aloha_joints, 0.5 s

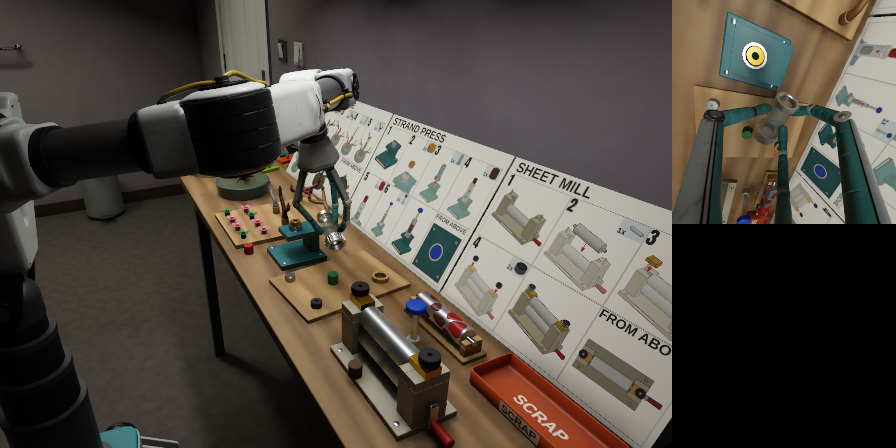R joints 106 30 -99 86 -89 78 -118, 632 -49 97, 22 5 -97, 97 -11 21, 30, tips 0 -29 201, 15 6 198, -18 8 199. Torso joints 299. Base. Camera 305 -928 533, 32 85 -42, 93 -36 0
[1.853, 0.530, -1.732, 1.499, -1.550, 1.361, -2.067, 0.17, 0.000, -0.029, 0.201, 0.015, 0.006, 0.198, -0.018, 0.008, 0.199, 0.299, 0.000, 0.000, 0.000]

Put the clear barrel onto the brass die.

[1.613, 1.022, -1.581, 1.987, -1.729, 0.569, -1.680, 0.09, 0.000, -0.016, 0.198, 0.011, -0.001, 0.196, -0.011, -0.001, 0.196, 0.298, 0.000, 0.000, 0.000]
